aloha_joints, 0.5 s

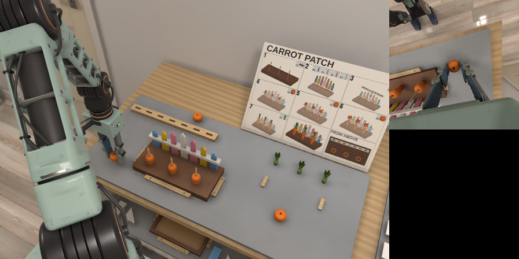R joints -50 48 -12 106 20 28 24, 394 302 57, 0 0 -100, 0 100 0, 33. Torso joints 440. Base. Camera -94 -262 912, 59 33 -73, 46 -89 -3
[-0.866, 0.834, -0.217, 1.858, 0.346, 0.490, 0.413, 0.24, 0.440, 0.000, 0.000, 0.000]

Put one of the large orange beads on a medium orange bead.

[-0.768, 0.609, -0.274, 1.971, 0.273, 0.604, 0.316, 0.20, 0.440, 0.000, 0.000, 0.000]
